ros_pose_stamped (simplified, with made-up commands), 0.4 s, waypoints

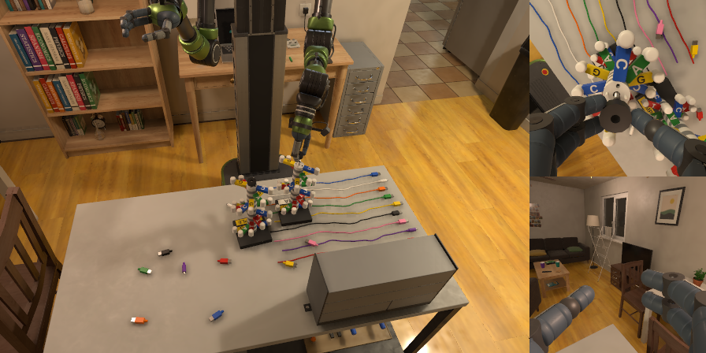R 570 -438 1457, 81 -58 -3, -57 -81 14, 44, tips 0 -31 146, 12 30 147, -12 30 146. L 659 -8 1066, 0 0 -100, 83 -56 0, 21, tips 0 20 145, 12 -19 146, -12 -19 146. Base. Camera 1475 -298 1837, -68 15 -72, 19 98 2
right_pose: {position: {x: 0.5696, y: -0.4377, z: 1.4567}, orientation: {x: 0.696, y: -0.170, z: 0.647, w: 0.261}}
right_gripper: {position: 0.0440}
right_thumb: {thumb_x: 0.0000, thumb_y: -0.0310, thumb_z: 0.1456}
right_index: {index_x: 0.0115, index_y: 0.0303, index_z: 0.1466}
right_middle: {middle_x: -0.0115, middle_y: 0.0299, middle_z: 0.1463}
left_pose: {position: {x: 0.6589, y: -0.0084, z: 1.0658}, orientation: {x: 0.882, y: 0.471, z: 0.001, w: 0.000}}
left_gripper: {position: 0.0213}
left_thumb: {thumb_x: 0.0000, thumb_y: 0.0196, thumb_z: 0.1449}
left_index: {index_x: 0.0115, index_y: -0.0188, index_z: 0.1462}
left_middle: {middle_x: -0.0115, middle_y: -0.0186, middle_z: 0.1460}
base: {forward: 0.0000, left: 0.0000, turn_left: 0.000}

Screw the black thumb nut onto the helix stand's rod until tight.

right_pose: {position: {x: 0.5694, y: -0.4378, z: 1.4568}, orientation: {x: 0.696, y: -0.170, z: 0.647, w: 0.261}}
right_gripper: {position: 0.0442}
right_thumb: {thumb_x: 0.0000, thumb_y: -0.0312, thumb_z: 0.1458}
right_index: {index_x: 0.0115, index_y: 0.0305, index_z: 0.1466}
right_middle: {middle_x: -0.0115, middle_y: 0.0297, middle_z: 0.1462}
left_pose: {position: {x: 0.6620, y: -0.0038, z: 1.0592}, orientation: {x: 0.882, y: 0.471, z: 0.002, w: 0.000}}
left_gripper: {position: 0.0065}
left_thumb: {thumb_x: 0.0000, thumb_y: 0.0125, thumb_z: 0.1428}
left_index: {index_x: 0.0115, index_y: -0.0128, index_z: 0.1442}
left_middle: {middle_x: -0.0115, middle_y: -0.0126, middle_z: 0.1440}
